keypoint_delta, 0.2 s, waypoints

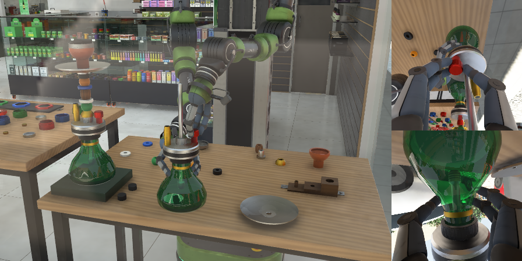R -45 475 1082, 20 46 -86, 97 0 23, 60, tips 0 -38 145, 12 45 146, -12 35 146. L -5 354 1085, -17 98 8, -45 -1 -89, 18, tips 0 18 145, 12 -17 146, -12 -17 146. Base. Camera 1277, 0 31 95, 100 0 0

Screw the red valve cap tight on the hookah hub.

R500501500515500503487500496t500532492i500475496m500474492 L502500503502500488495500500t500502500i500499500m500499500 B500500500
